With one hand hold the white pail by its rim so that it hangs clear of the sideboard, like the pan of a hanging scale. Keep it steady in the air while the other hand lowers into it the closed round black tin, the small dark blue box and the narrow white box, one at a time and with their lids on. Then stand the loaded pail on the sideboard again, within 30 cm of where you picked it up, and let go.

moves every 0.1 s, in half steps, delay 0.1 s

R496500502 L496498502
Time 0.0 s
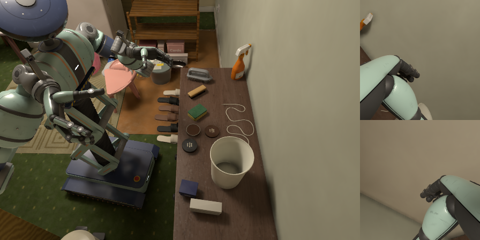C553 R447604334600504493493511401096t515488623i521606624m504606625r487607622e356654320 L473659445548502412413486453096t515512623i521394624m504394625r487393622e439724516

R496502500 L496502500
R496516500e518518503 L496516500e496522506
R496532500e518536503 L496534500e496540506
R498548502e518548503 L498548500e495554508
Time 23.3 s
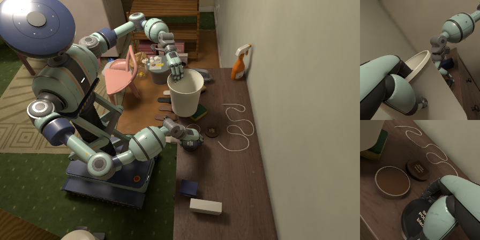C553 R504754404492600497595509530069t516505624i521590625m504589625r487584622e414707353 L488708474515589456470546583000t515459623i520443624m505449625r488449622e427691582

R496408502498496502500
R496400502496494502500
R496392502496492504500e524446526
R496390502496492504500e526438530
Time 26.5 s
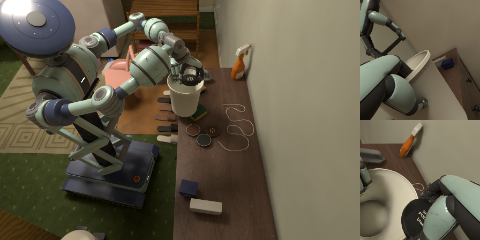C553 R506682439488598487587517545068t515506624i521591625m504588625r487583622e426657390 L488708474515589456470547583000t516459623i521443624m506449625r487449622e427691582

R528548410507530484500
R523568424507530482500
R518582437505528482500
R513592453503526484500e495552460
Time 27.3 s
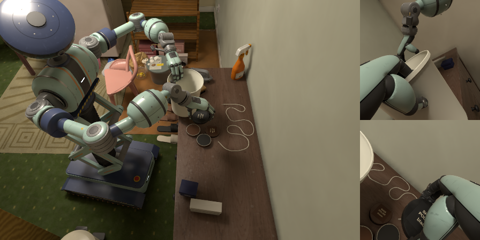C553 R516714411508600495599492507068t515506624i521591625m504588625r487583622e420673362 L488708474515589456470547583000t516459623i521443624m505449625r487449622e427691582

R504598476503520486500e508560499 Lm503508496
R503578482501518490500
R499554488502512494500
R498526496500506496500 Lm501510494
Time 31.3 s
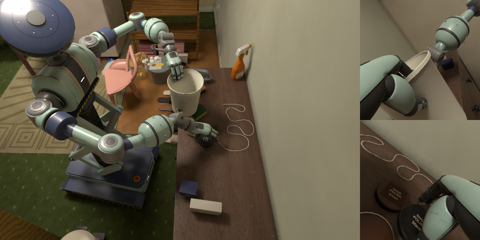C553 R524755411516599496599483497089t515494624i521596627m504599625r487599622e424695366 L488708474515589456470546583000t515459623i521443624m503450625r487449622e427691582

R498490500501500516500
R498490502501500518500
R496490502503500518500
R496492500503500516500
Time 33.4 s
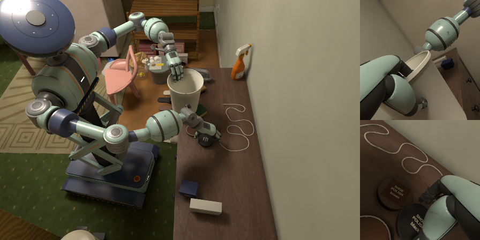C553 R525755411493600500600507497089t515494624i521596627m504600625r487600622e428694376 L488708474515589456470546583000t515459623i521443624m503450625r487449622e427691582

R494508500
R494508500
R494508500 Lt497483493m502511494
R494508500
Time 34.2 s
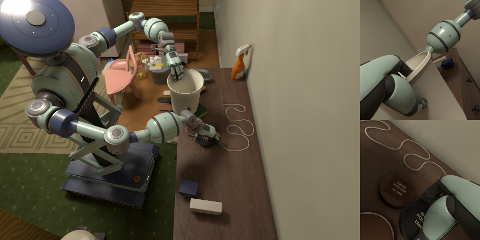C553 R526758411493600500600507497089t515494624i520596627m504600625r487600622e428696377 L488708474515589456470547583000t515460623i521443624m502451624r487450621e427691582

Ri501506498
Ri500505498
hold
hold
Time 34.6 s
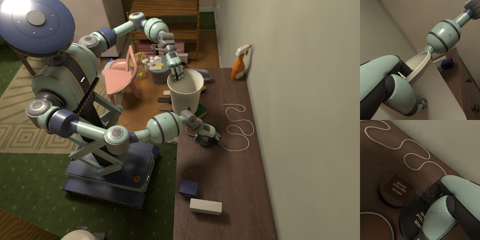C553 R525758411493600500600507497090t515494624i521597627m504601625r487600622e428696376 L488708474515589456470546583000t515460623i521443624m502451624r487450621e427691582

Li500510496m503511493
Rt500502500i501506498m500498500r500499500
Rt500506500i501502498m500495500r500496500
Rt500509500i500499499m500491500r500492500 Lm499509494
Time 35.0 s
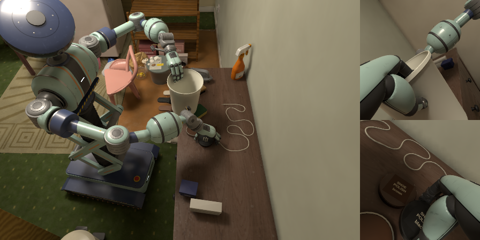C553 R525758411493600500600507497089t515495624i521597627m504600625r487600622e428696377 L488708474515589456470546583000t516460623i522443624m506450625r487450621e427691582

Rt500510500i500493499m500489500r500490500 Lt495482492m499508495
Rt500510500i500491499m500489500r500489500
Ri500490499m500489500r500489500 Lt496482493m502510494
Rt499501500i500501500m500499500r500497500
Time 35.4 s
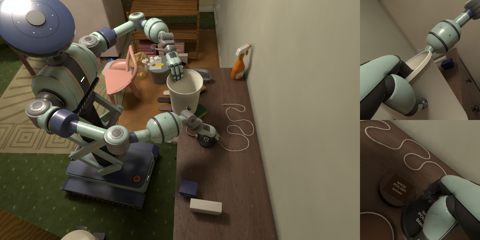C553 R525758411493600500600507497071t516504624i521591625m504589625r487588622e428696377 L488708474515589456470546583000t515460623i522443624m506450625r487449622e427691582

Rt500508500i500500501 Lm498509495
Rt500516500i500497501m500499500 Li499508496m496508495
Rt501518500i500492501m500496500
Rt500515500i500491501m500494500 Li499509496m501511493
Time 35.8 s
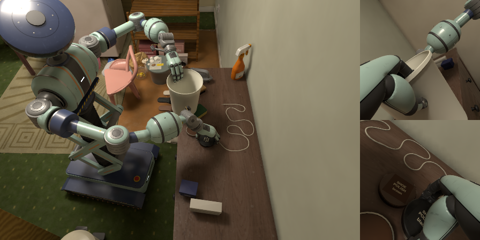C553 R525758411493600500600507497070t516506624i521592626m504591625r487586622e428696377 L488708474515589456470546583000t515459624i522443624m504449625r487449622e427691582

Rt500515499i499490500m500491499r500498500
hold
Lt496482492m497509495
hold
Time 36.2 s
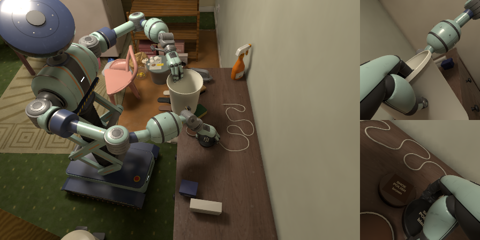C553 R525758411493600500600507497069t516506624i521591625m503590625r487585622e428696376 L488708474515589456470546583000t516460624i522443624m508449625r487449622e427691582

hold
R492486503 Li499510496m499510494
R492474503
R494466500
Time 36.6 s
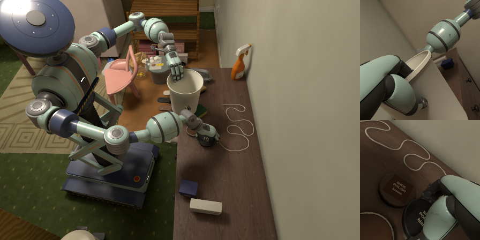C553 R525757412493600500600507497069t516506624i521590625m503589625r487585622e428696376 L488708474515589456470546583000t515459623i521443624m505449625r487449622e427691582

R494470500
R494480500
hold
hold
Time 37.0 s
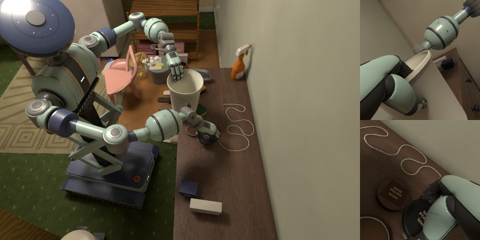C553 R525752411493600500600507497069t516506624i521590625m503589625r487585622e428694376 L488708474515589456470546583000t515459623i521443624m504449625r487449622e427691582

hold
R492474503
R490448501
R488426501500496502500
R484420499500494502500
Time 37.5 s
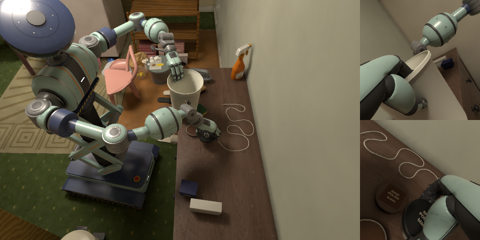C553 R525746411493600500600507497069t516506624i521590625m503589625r487585622e428691375 L488708474515589456470546583000t515459623i521443624m504449625r487449622e427691582

R476410500498490504500e503460512
R470402498498486504500
R468398498498484504500
R466400498498486506500
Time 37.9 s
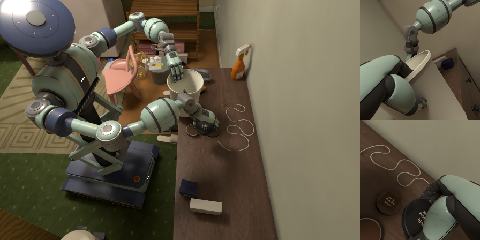C553 R521727411490599499599510505069t516506624i521590625m503589625r487585622e427682372 L488708474515589456470546583000t515459623i521443624m504449625r487449622e427691582

R466400500498486506500
R466400506498484506500
R465404516496482506500e504454536
R462408531496480506500e509456546 Lt498483493m501511494r501503498
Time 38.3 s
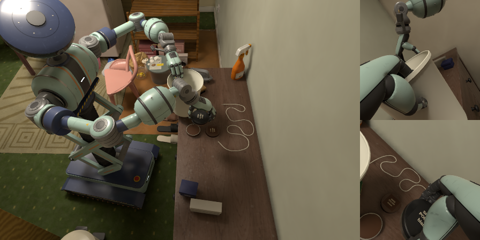C553 R515706411486599496598514516069t516506624i521590625m503589625r487585622e425673370 L488708474515589456470546583000t515459623i521443624m504449625r487449622e427691582

R459418549497480508500t499516500i500492501m501493500e510464555
R460430565497480508500
R461448581496480506500
R464464591496482506500
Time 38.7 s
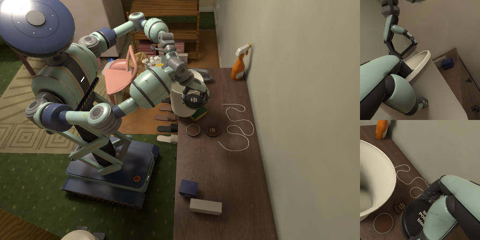C553 R508692420482598492594519529069t515506624i521591626m504590626r487585622e424662377 L488708474515589456470546583000t516459624i521443624m508449625r488450621e427691582

R466480596496482506500
R469490600496484506500
R471498600498486504500e514492589
R472500596498486504500e506488590
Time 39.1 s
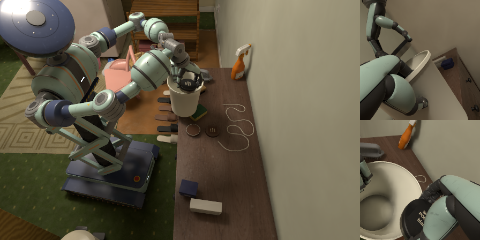C553 R501687442479597486588525541069t515506625i521591626m504590626r487585622e427659390 L488708474515589456470546583000t516459624i521443624m508449625r488450621e427691582

R475498578498488502500e505496580
R480498557498492502500e504508568
R486500529
R493500509500498500500
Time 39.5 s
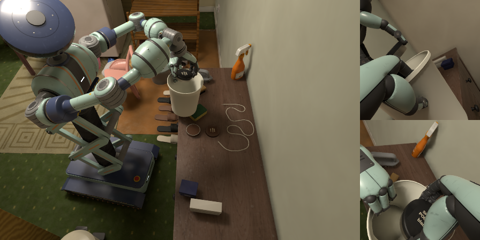C553 R498686457478596483584528547069t515506625i521591626m504590626r487585622e427656402 L488708474515589456470547583000t516459624i521443624m508449625r488450621e427691582

R494500498t501516499r500498500
hold
hold
R494522500
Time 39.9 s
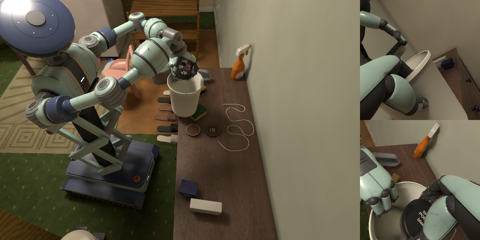C553 R498686457478596483584527548069t515506624i521591626m504590626r487585622e427656403 L488708474515589456470546583000t516459624i521443624m508449625r488450621e427691582

R494548500 Lm497512493r500502499
R494570500
R494578498
R492582501e513548491
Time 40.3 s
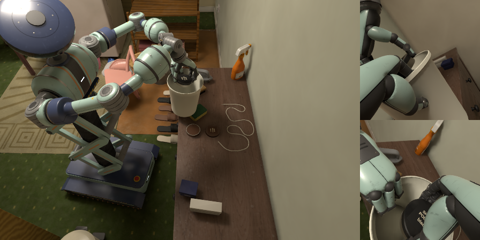C553 R498695457478596483584527547069t516506624i521591626m504590626r487585622e429660399 L488708474515589456470546583000t516460624i522443624m508449625r488450621e427691582

R494582500
R492580501
R492582501
R492582501 Lt497482492i499509497m497513492
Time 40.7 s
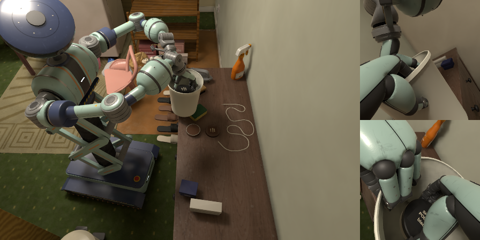C553 R497715457478596483584528547069t516506624i521591626m504590626r487585622e430669395 L488708474515589456470547583000t516460624i521443624m508450625r488450621e427691582

R492580501
R494570500e506544506
R494558500e505536508 Lt498482492m500511493
R494544500
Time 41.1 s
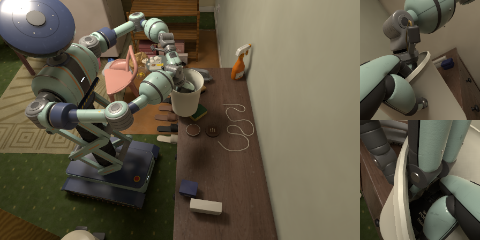C553 R497732457478596483584528547069t516506624i521591626m504590626r487585622e432677392 L488708474515589456470547583000t516460624i521443624m505450625r488450621e427691582

R494532500t500512500i500494500m500494499r500499500 Lm501509494
R494516500t500504500i500498500m500498500 Li500510496m503507496
Rt500499500i500501500m500501500r500501500
R496498500 Lm502509495r500501500
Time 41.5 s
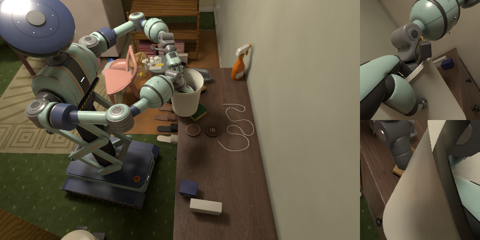C553 R496738457478596483584528547070t516505624i521591626m504590626r487585622e432681391 L488708474515589456470546583000t515459623i521443624m503450624r488450621e427691582

Ri500501500m500501500r500502500
Rt500499500i500501500m500501500r500502500
Rt500497500i500503500m500503500r500504500 Li499509496m501510494r501503499
Rt500493500i500505500m500505500r500506500
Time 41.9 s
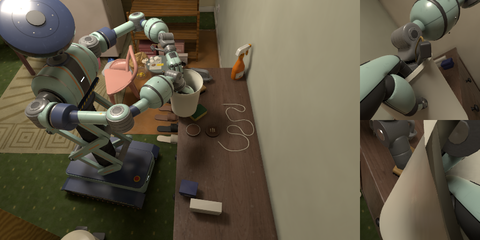C553 R496738457478596483584528547073t516504624i521593626m504591626r487587622e432681391 L488708474515589456470546583000t515460623i522443624m504450625r487449622e427691582

Rt500495500m500503500r500508500
Lm498512493r500502499
Rt500503500i500498500m500499500r501498500
Rt500505500i500495500m500495500
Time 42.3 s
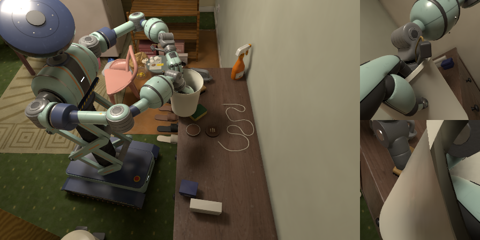C553 R496738457478596483584528547083t515498624i521598626m504595626r487595622e432681391 L488708474515589456470546583000t516460624i521444624m508450625r488450621e427691582

Rt500505500i500492500m500492500 Li499508497m497513492
Rt499505500i500490500m500496500r500496500
Rt499505500i500496500m500495500r500496500
Rt500505500i500496500 Lt499481492m501509494
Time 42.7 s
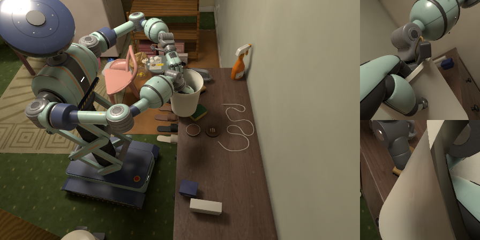C553 R496738457478596483584528547069t515504624i521588626m504589626r488589622e432681391 L488708474515589456470546583000t515460623i521443624m504451624r488450621e427691582

Rt500503500i500499500m500499499r500497500 Li500509496m501508495
Rt500508500i500495500m500498499
Rt501514499i500492499m500496499 Lm500511493
Rt500499500i500500499m500499500 Lm502508495
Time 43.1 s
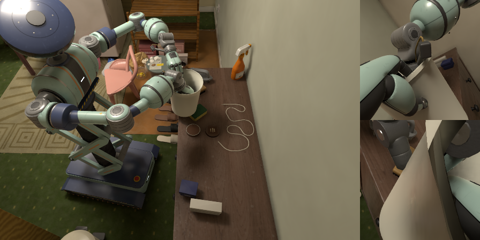C553 R496738457478596483584528547060t515511624i521585626m504586625r488586622e432681391 L488708474515589456470546583000t515460623i522443624m502450624r487449621e427691582

Ri500502500
hold
hold
R496474500t500499500 Lm500510494
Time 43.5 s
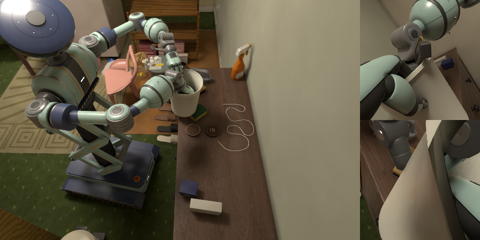C553 R496738457478596483584528547061t515509624i521585625m504585625r488586622e432681391 L488708474515589456470546583000t516460623i522443624m505450624r487449621e427691582

R496450500
R498424500
R498410500 Lm503507496
R498400502e498460532
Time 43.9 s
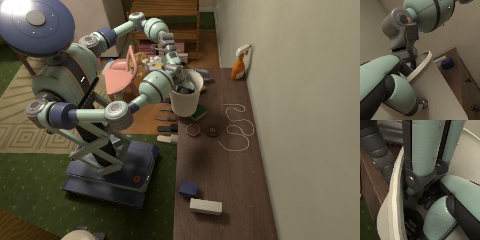C553 R497729457478596483584528547062t515508624i521585625m504585625r488586622e432677392 L488708474515589456470546583000t516460623i522443624m502451624r487450621e427691582

R498402502e496458536
R498400500 Lm501509495
R496402500
R496402500
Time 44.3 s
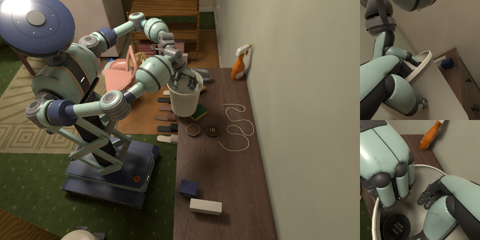C553 R498706457478596483584527547062t515508624i521585625m504585625r488586622e430666395 L488708474515589456470546583000t516460623i522443624m503450624r487449621e427691582

R496408500
R496426500
R494448500
R494472498
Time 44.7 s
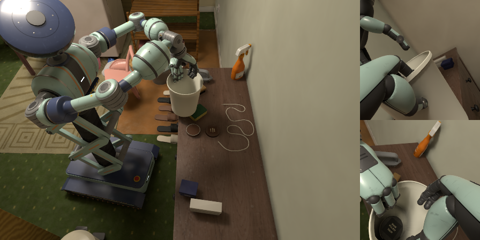C553 R498688458478596483584527548062t515508624i521585625m504585625r488586622e428658402 L488708474515589456470546583000t516460623i522443624m502450624r487449621e427691582

hold
hold
hold
R499500480502506498500t500498500i500502500m500502500r500502500
R505500454504514496500t500496500i500504500m500504500r500504500e505506478
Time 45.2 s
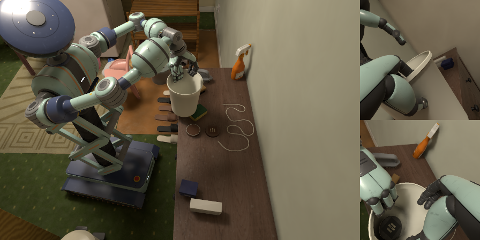C553 R498686457478596483584527548062t515508624i521585625m504585625r488586622e427656403 L488708474515589456470546583000t516460623i522443624m502450624r487449621e427691582

R511502425506522494500
R514500409506526494500 Lt498481493
R516502403508526493500
R514500409508526493500
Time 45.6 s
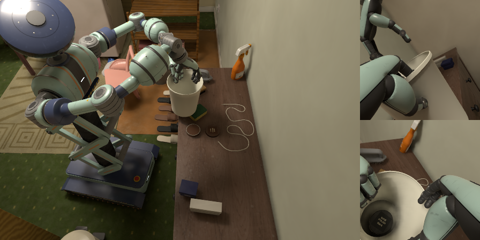C553 R501686444480597489590523536069t515505624i521589625m504589625r488589622e426656391 L488708474515589456470546583000t516460623i522443624m502450624r487449621e427691582

R511500425506522494500
R505500448502514496500e499510484
R500500474500508498500
hold
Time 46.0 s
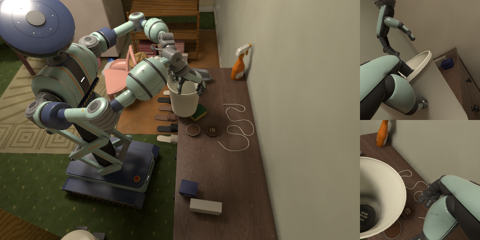C553 R504687428482598496596518523070t515505624i521589625m504589625r488589622e423657378 L488708474515589456470546583000t515460624i522443624m502450625r487449621e427691582

hold
hold
R495512478500502498500t500498500i500502500m500502500r500502500
R493526456500506498500t500495500i500505500m500505500r500505500
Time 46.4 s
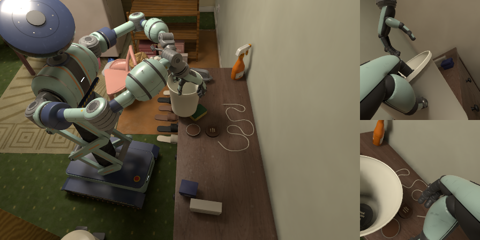C553 R505687427483598496596518521070t515505624i521589625m504589625r488589622e423657378 L488708474515589456470546583000t515460624i522443624m502450625r487449621e427691582

R493542430502512496500t500492500i500508500m500508500r500509500
R494552416502514496500t500490500i500510500m500510500r500510500
R496558406500514496500t500492500m500508500r500508499e484540445
R494558406500514496500i500504500e483538449 Lt497481492m502510494
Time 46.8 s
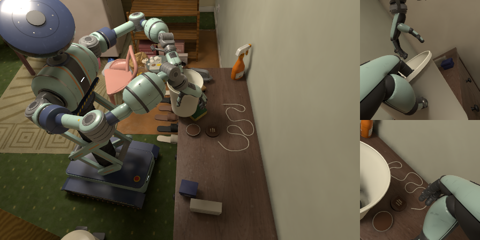C553 R504695414485599498598515514086t515496625i521598626m504597625r488598622e420662366 L488708474515589456470546583000t515460624i522443624m502450625r487449622e427691582

R494556404500516496500e483540453
R494558404500516496500e485546459
R496558406500516496500e484540465
R494558406500516496500
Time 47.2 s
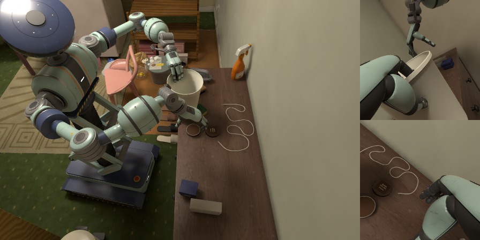C553 R504708394488599499599512503095t515492624i521602625m504602625r488602621e413669352 L488708474515589456470546583000t515460624i522443624m502450624r487449621e427691582

R494556404500516496500
R494558406500516496500
R496558406500516494500
R494558406500516494500
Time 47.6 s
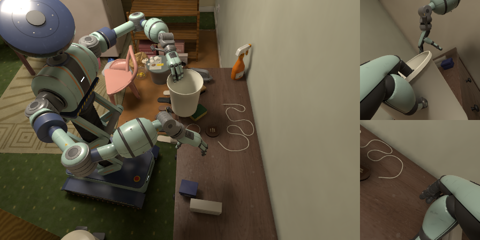C553 R503721374490600501599510491095t515492624i521602626m504602625r488602621e406676343 L488708474515589456470546583000t515460624i522443624m502450624r487449621e427691582

R494558408500514496500e495534490
R494554414500514496500e500528496
R495540430500512496500
R495530450500508498500
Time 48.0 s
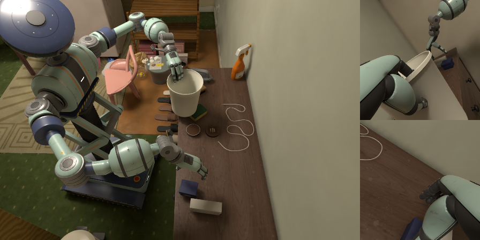C553 R503733354494600501598506481095t515492624i521602626m504602625r488602621e400682337 L488708474515589456470546583000t515460624i522443624m502450624r487449621e427691582

R494514474500504498500
Li499510496m503511493
hold
hold
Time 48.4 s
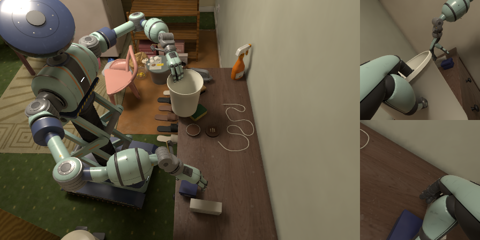C553 R503737347495600502597505477095t515492624i521602626m504602625r488602621e398684335 L488708474515589456470546583000t515460624i522443624m502450624r487449622e427691582

Lt496481491m498508495
hold
R496508502500502500500t500502500i500499500m500498500r500497500
R492530503500504500500i500501500m500499501 Lm500510494
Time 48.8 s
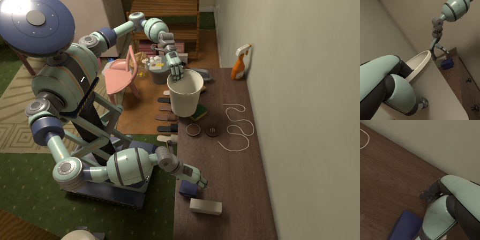C553 R503737347495600502597505477095t515492624i521602626m504602625r488602621e398684335 L488708474515589456470546583000t516460624i522443624m505450625r487449621e427691582

R490546503500506500500t500507502i499498501m500497501
R492550503t500501500i500498500m500499500
R494548502500502500500t500504501i500497501m500499500
R494548502t500509501i500496501m500498500
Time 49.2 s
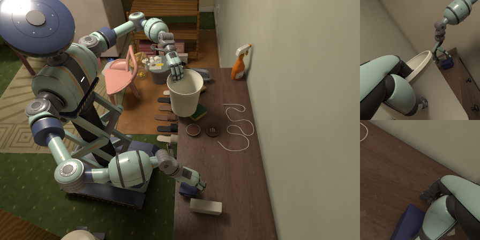C553 R502746347495600502596505474087t515497625i521599626m504599626r488600621e398688335 L488708474515589456470546583000t515460623i522443624m504450625r487449622e427691582

R494544502t500515502i500495501m500496500
R496540500
R496530500t500507500r500495500
R494522500t501508500i500497500
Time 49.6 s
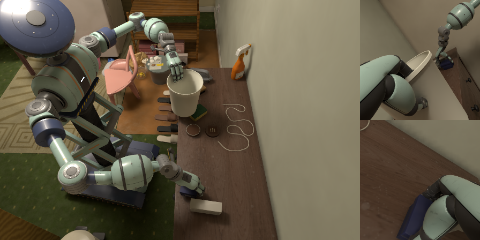C553 R502754347495600502596505473077t515504626i521595627m504597626r488600621e398692335 L488708474515589456470546583000t515460623i522443624m504450625r487449622e427691582

R496518500t501509500i500495500m500499500
Rt501509500i500493500m500497500r500498500
Rt501510500r500497500
Rt501511500i500495500m500496500r500497500
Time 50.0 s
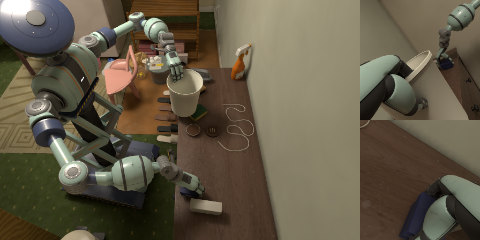C553 R502756348495600502596505473074t515505626i521593627m504595626r488595621e399693335 L488708474515589456470546583000t515460623i522443624m504450625r487449622e427691582

R496506500t501511500i500495500m500497500r500496500
Rt501511500i500494500m500496500
Ri500494500r500497500
R496500500t501511499
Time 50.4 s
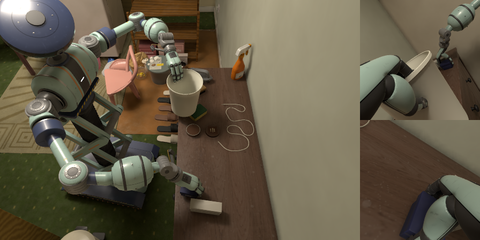C553 R502757348495600502596505473067t515508625i521590626m504590626r488590621e398693335 L488708474515589456470546583000t515460623i522443624m504450625r487449622e427691582

R496482500e523494517
R496456502r500497501
R497432508
R495422520500496500500t500513499i499490500m500494499
